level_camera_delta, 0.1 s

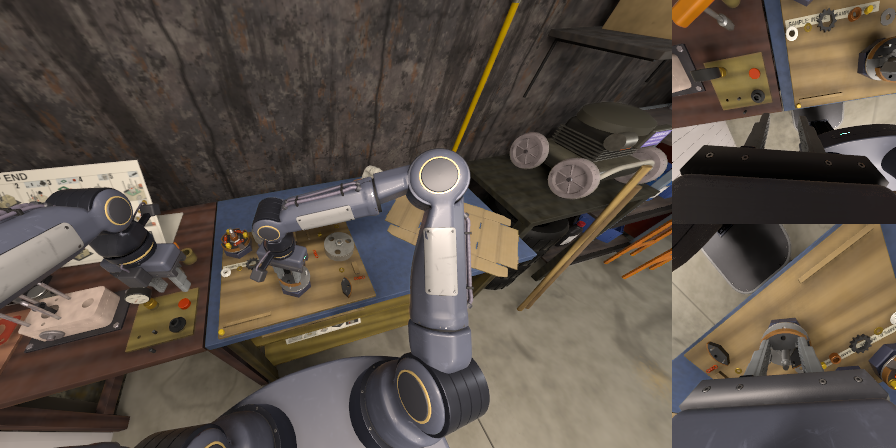R -127 565 321, 0 100 0, -97 0 26, 39. L -351 461 238, 0 100 0, 100 0 2, 40. Base. Camera 665, 0 74 67, 100 0 0

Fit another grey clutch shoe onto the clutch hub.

R500507499500500500496 L500500500 B500500500
